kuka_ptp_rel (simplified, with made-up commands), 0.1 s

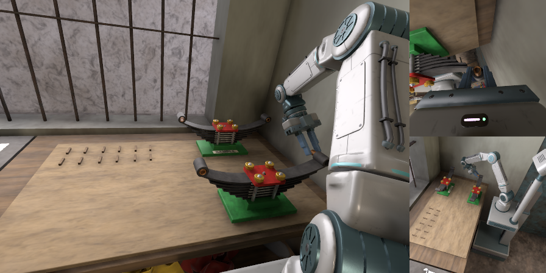R joints 34 38 14 89 -32 96 -4, 420 -270 173, -70 -18 -69, 0 -97 25, 26. Torso joints 495. Base. Camera -32 256 462, 86 -27 -44, -25 -96 11

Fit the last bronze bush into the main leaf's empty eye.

PTP_REL {A1 -0.31, A2 0.75, A3 -0.07, A4 -1.24, A5 0.00, A6 0.47, A7 -0.11}
GRIP(31.8)
